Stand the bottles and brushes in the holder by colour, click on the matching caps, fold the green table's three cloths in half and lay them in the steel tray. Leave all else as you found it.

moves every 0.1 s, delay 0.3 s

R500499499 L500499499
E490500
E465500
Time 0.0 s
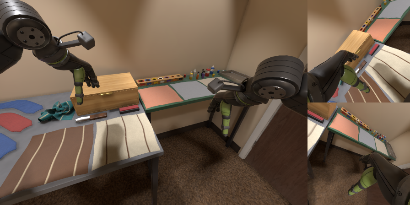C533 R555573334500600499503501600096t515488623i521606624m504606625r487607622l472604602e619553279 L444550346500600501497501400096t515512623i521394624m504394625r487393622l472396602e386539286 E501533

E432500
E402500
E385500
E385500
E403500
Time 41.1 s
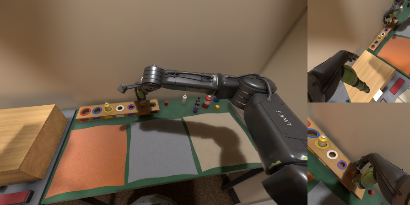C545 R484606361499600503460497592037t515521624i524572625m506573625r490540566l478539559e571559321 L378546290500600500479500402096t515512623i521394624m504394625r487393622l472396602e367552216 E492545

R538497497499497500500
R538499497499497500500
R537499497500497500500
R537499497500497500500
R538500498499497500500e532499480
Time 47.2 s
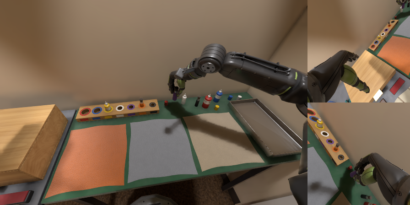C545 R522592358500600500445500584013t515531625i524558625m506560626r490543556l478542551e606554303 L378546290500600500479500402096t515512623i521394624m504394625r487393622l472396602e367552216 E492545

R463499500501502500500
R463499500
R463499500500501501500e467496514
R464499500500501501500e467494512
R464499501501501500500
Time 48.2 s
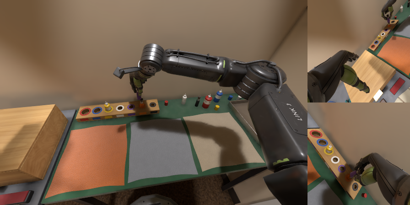C545 R479593359500600500449500586013t515531624i524558625m506560626r490543556l478542551e570550321 L378546290500600500479500402096t515512623i521394624m504394625r487393622l472396602e367552216 E492545

R497526499
R502521499
R502514499e500504500
R501506499
hold
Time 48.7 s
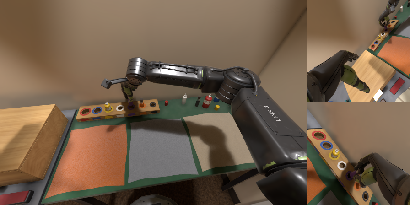C545 R470604359500600500450500587013t515532624i524558625m506560626r490543556l478542551e559556323 L379546290500600500479500402096t515512623i521394624m504394625r487393622l472396602e367552216 E492545

hold
hold
R501499500
R500500500
R500500499
R501501499
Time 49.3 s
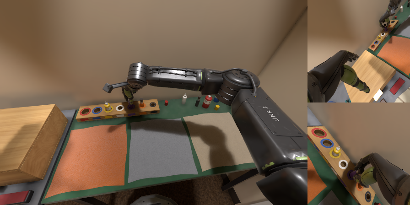C545 R470607359500600500450500587013t515532624i524558625m506560626r490543556l478542551e560557323 L379546290500600500479500402096t515512623i521394624m504394625r487393622l472396602e367552216 E492545

R501502499
R501503499
R501504499
R501506499
R501507500
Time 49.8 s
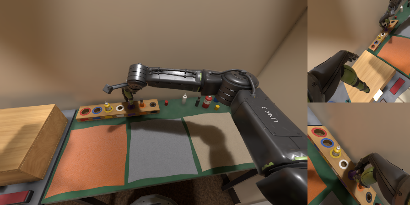C545 R470608359500600500450500587013t515532624i524558625m506560626r490543556l478542551e559557323 L379546290500600500479500402096t515512623i521394624m504394625r487393622l472396602e367552216 E492545

R501506500
R501504499
R501503499
hold
R501500500
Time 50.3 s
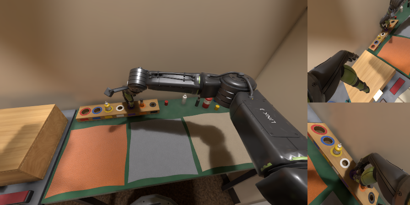C545 R470612359500600500450500587013t515531624i524558625m506560626r490543556l478542551e559560323 L379546290500600500479500402096t515512623i521394624m504394625r487393622l472396602e367552216 E492545

hold
hold
Rt500506499i499498500m500496499
Rt500500501i500500501m500499500
Rt500498500i500502500m500502500
Rt500496499i500504499m500504499
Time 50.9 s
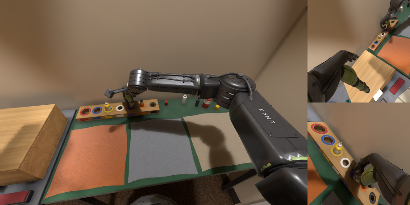C545 R470613359500600500450500587013t515531624i524558625m506560626r490543556l478542551e559560323 L379546290500600500479500402096t515512623i521394624m504394625r487393622l472396602e367552216 E492545

Rt500491499i501513499m500512499r500499502l500499501
R501499499t500488500i500514500m500512500r500497503l500498504
Rt500494500r500498506l500499503
Rm500503500r500499504l501499505
Rt500501500r500500503l501499504
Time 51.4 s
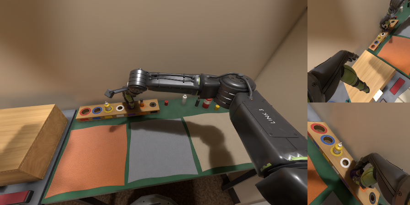C545 R470613359500600500450500587028t515524624i525566625m506568625r490542557l478541552e559560323 L379546290500600500479500402096t515512623i521394624m504394625r487393622l472396602e367552216 E492545

Rr500500502l501499504
Rr500500502l500500502
Rr500500502l500500502
Rr500500502l500500501
Rr500500502
hold
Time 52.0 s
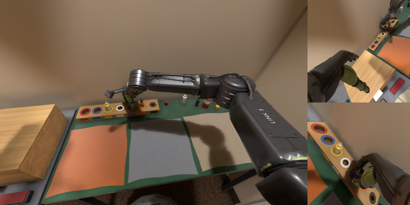C545 R470613359500600500450500587038t515520624i524573625m506574625r490540564l479539559e559560323 L379546290500600500479500402096t515512623i521394624m504394625r487393622l472396602e367552216 E492545

R501494499t500503500i499499500m500499500
R501485499t500508499i499497500m500497499r500500498l500500498
R501475499t500502500i500499500m500499500r500500501l501500500
R502466499t500498500r500500501
R510467501500502500500l500500501
R524479503500505500500t500498500e518487498
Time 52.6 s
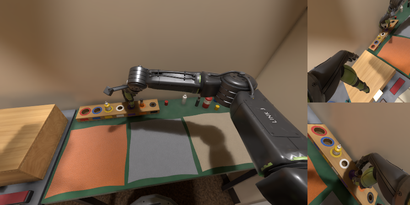C545 R470609359500600500450500587032t515524624i523572625m506572625r490540565l479539559e559559323 L379546290500600500479500402096t515512623i521394624m504394625r487393622l472396602e367552216 E492545

R535489505500506500500e528492496
R539495507500506500500e529497495 Le500500499
R539498507500507500500e529500494
R538499507500507500500e528500493
R538501506499506500500e527502492
